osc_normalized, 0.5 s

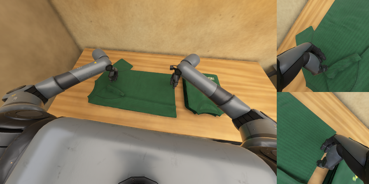R 519 -191 89, -50 0 -86, 86 0 -50, 39, tips 17 19 124, 26 75 125, 6 75 125, -15 75 121. L 497 271 81, -43 14 -89, -84 28 46, 17, tips 16 -30 123, 25 -64 124, 6 -64 125, -14 -64 121. Base. Head 9 62. Camera 114 10 672, 46 7 -88, 16 -99 0

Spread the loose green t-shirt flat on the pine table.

[0.315, 0.005, 0.009, -0.003, -0.285, 0.003, 0.17, 0.000, 0.000, 0.000, 0.000, 0.000, 0.000, 0.000, 0.000, 0.000, 0.000, 0.000, 0.000, -0.173, 0.067, 0.000, -0.094, -0.326, -0.045, 0.62, 0.000, 0.000, 0.000, 0.000, 0.000, 0.000, 0.000, 0.000, 0.000, 0.000, 0.000, 0.000, 0.000, 0.000, 0.000, 0.000, 0.000]
